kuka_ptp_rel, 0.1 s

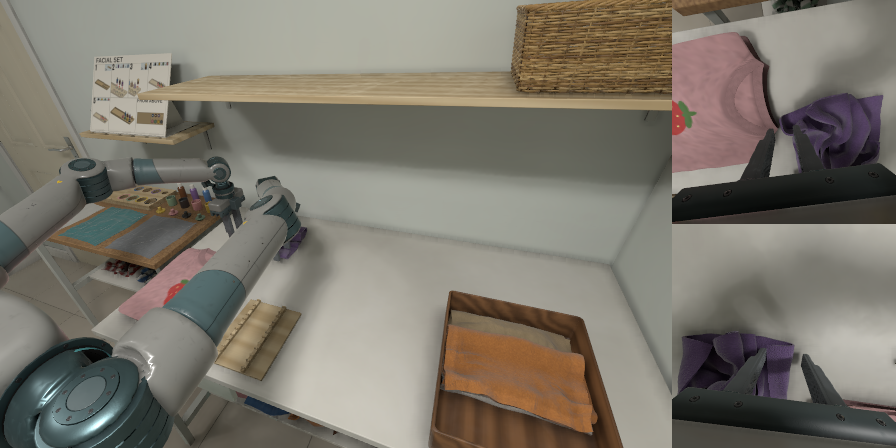R joints 93 0 -114 43 110 -76 -48, 776 -22 829, 0 0 -100, -100 2 0, 65. L joints 99 19 -110 66 105 -78 -46, 745 136 892, 0 0 -100, 100 -2 0, 34. Torso joints 642. Base. Camera 2 -575 1533, 77 33 -54, 35 -93 -7

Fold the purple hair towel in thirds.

R: PTP_REL {A1 -0.14, A2 0.06, A3 0.03, A4 -0.02, A5 -0.11, A6 0.09, A7 -0.05}
